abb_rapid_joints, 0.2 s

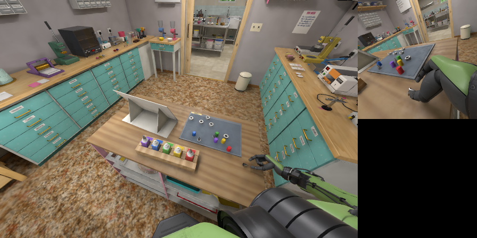R joints -40 61 60 50 116, 283 -514 39, 37 72 -59, 89 -45 0, 15, tips 15 26 125, 15 68 125, 6 43 74, -10 40 66. Torso joints 793. Base. Head -17 46. Camera 127 -24 710, 66 -21 -72, -30 -95 0
MoveAbsJ [-39.6,61.3,59.9,50.2,116.4], vmax, fine, tool0;
g_MoveTo 14.6;
Set_thumb [15.2,26.0,124.6];
Set_index [15.0,67.7,125.4];
Set_middle [6.1,43.5,73.9];
Set_ring [-9.8,40.3,66.2];
Set_torso [793.2];
Set_base [0.0,0.0,0.0];
Set_head [-17.3,45.9];

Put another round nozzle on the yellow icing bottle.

MoveAbsJ [-39.9,61.1,61.4,48.1,115.5], vmax, fine, tool0;
g_MoveTo 14.4;
Set_thumb [15.2,25.9,124.6];
Set_index [14.6,68.0,125.2];
Set_middle [6.0,43.5,73.7];
Set_ring [-9.8,40.3,66.3];
